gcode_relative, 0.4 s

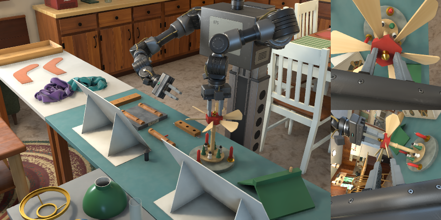R 548 91 240, -1 99 -16, 57 -12 -81, 20. L 544 312 235, 0 0 -100, -85 53 0, 34. Base. Camera 1530 1144 912, -58 -67 -46, -75 66 -1

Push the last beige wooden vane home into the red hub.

T1 G91 G1 X0.2 Y-2.5 Z0.9
T2 G91 G1 X0.3 Y-0.2 Z40.1
